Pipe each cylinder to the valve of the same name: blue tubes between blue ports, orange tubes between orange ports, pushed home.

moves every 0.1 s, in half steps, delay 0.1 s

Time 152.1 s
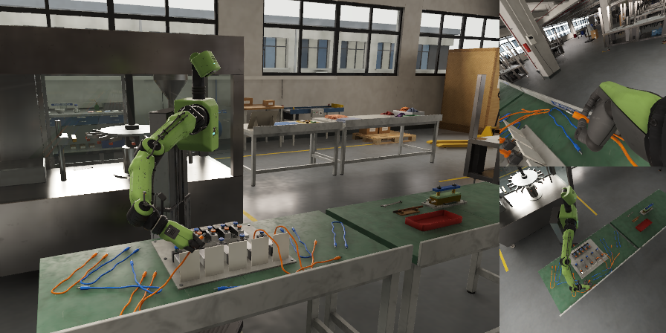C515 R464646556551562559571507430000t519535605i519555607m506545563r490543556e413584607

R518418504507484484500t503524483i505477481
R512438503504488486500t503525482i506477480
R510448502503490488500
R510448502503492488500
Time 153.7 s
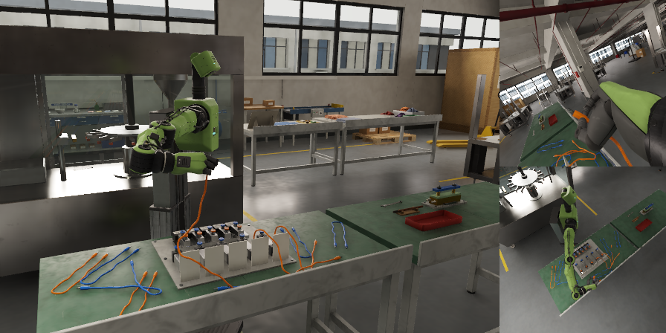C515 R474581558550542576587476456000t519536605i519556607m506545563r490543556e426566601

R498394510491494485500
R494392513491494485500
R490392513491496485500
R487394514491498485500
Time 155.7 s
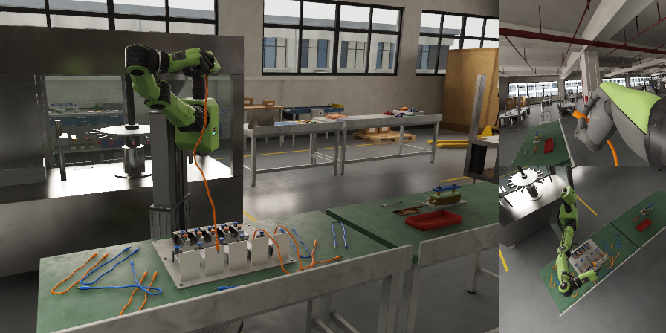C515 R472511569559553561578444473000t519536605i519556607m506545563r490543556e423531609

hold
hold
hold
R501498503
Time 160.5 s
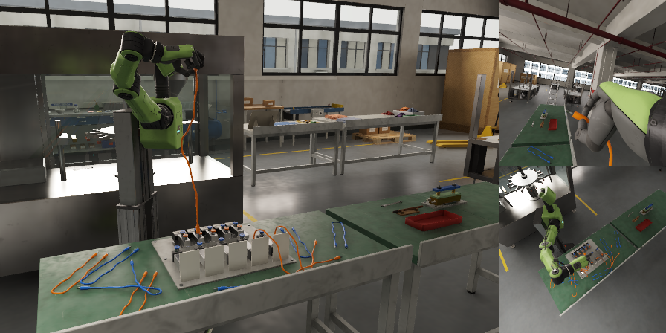C515 R463512587549571550584445495001t518535606i519555607m506546562r490544555e395523620

hold
hold
Rt501511495
hold
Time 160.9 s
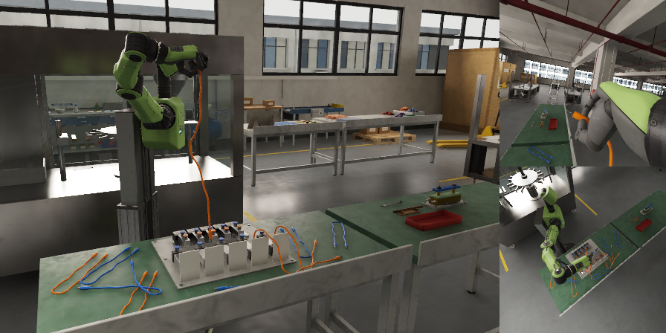C515 R464512586549571550584445496001t518535606i519555607m506546562r490544555e395523620

hold
hold
hold
hold
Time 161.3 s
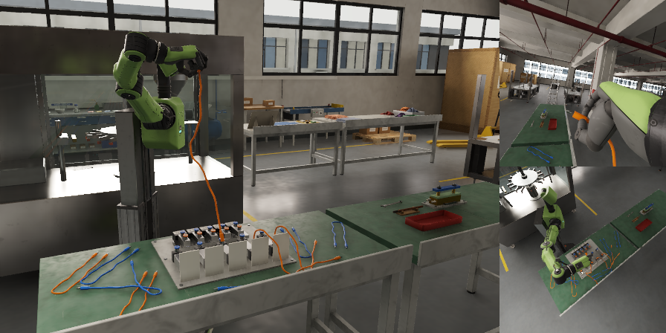C515 R464512586549571550584446495001t518535606i519555607m506546562r490544555e395523620

hold
hold
hold
R522514499504502502500
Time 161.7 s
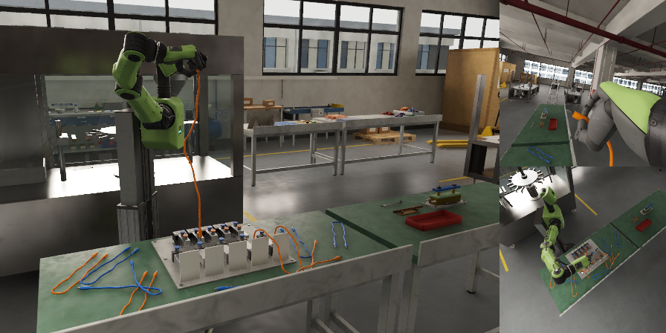C515 R464512586549571550584445495001t518535606i519555607m506546562r490544555e395523620

R540530498506502501500
R547536499507504499500
R547532499507504499500
R544532500506506501500
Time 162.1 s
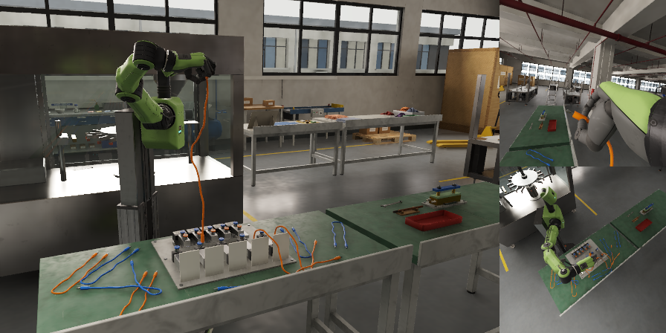C515 R473519586550569553584446490001t518535606i519555607m506546562r490544555e395527618

R542532499506506501500
R542532499507508499500
R544532500506508496500
R542534499506508496500
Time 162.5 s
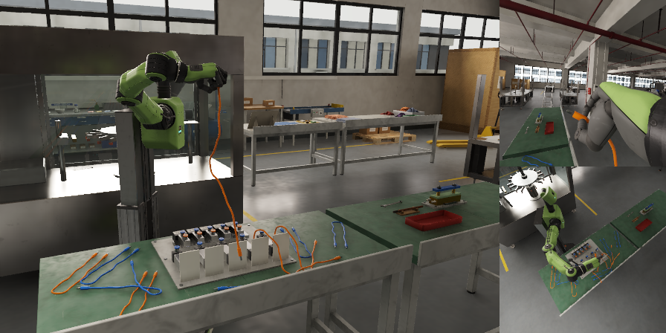C515 R483526586553565553583446483001t518535606i519555607m506546562r490544555e396531617

R538534497506508496500
R538532497506510496500
R538534497507510494500
R548546501510514493500
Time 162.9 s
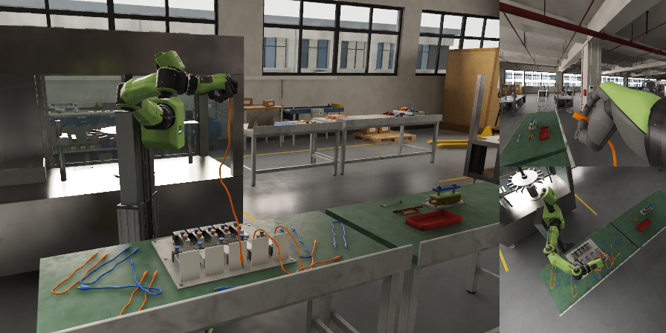C515 R491534585559561553579445475001t518535606i519555607m506546562r490544555e396535615

R557560504512516492500
R561564505513520490500t501512494i503487491
R557562506513522490500t502515492i504485489
R550558505514522489500t502518489i504482486
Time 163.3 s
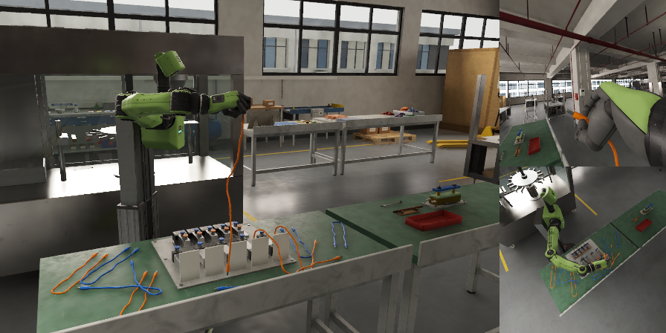C515 R505547586570551550571443459000t519535606i519555607m506546562r490544555e395546612

R545556507514524489500t502521488i505480484
R541552507512524488500t501517491i504483487
R536548507513526486500t501512494i503487490m500500499r500500499
R533544508513526486500t500510496i502488492
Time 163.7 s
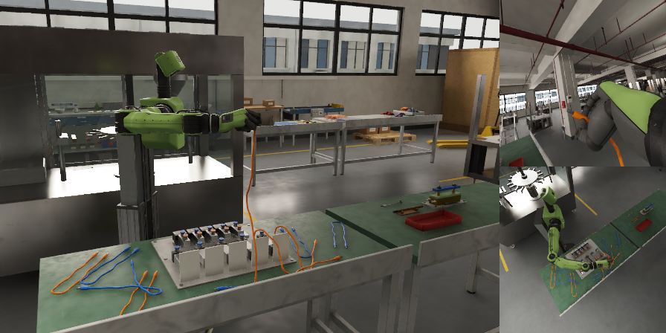C515 R513557587581541542559442444000t519535605i519555607m506546562r490544555e394556610

R529540509512528488500m500500501r499500500
R526534510510528487500t500510495m500500501r500500501
R525530513510528487500
R525526513511530490500
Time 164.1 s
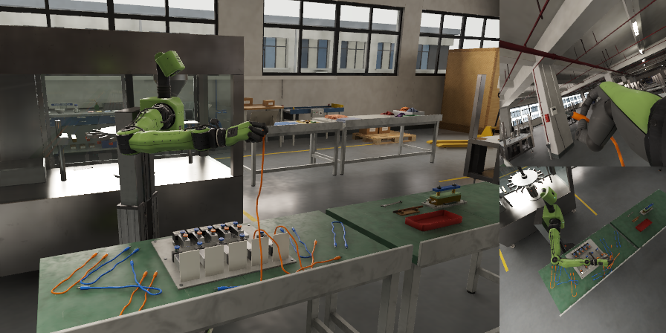C515 R520566589593528525537443426000t518535606i521555607m506546562r490544555e397579611

R524522515510530493500
R525516518511528496500
R526512520510526498500
R529508524508524501500t502511494i500488491
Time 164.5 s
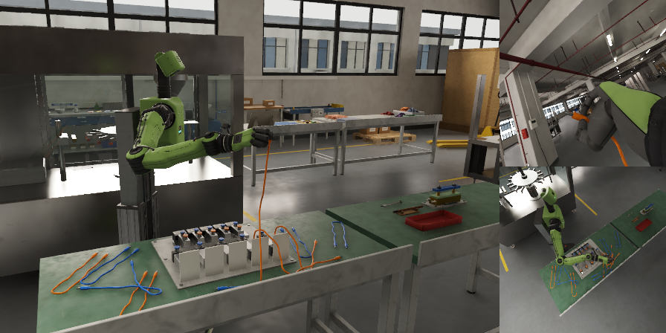C515 R525569591597523509520448417000t518535606i521555607m506546562r490544555e403592615

R533506528508522506500
R538502532507520510500
R540496538505514513500
R542490543502510516500
